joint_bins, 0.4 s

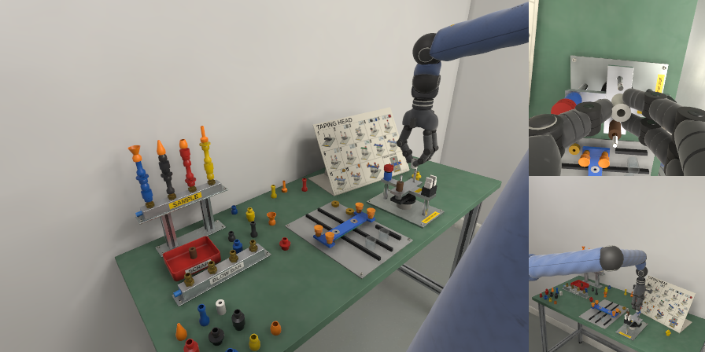R joints 120 57 -133 92 -72 15 -73, 765 -565 1039, 0 0 -100, -97 -26 0, 8, tips 0 -15 177, 15 15 178, -15 16 179. Torso joints 772. Base. Camera 40 272 1495, 84 -32 -44, -39 -92 -7

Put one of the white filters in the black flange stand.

127 129 128 123 127 129 125 0 128 126 129 128 129 129 128 130 129 128 128 128 128
